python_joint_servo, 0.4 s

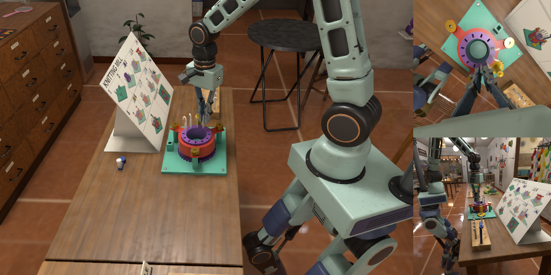R joints 57 18 4 116 -2 46 -91, 283 -335 986, 0 0 -100, 64 -77 0, 8. Torso joints 378. Base. Camera 532 463 1573, -24 -74 -63, -95 30 0
arm.servo_j([0.993, 0.319, 0.078, 2.021, -0.032, 0.804, -1.595])
arm.gripper.move(0.008)
torso.move(0.378)
base.move(0.000, 0.000, 0.000)

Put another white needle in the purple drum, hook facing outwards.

arm.servo_j([0.995, 0.254, 0.077, 1.968, -0.023, 0.921, -1.597])
arm.gripper.move(0.009)
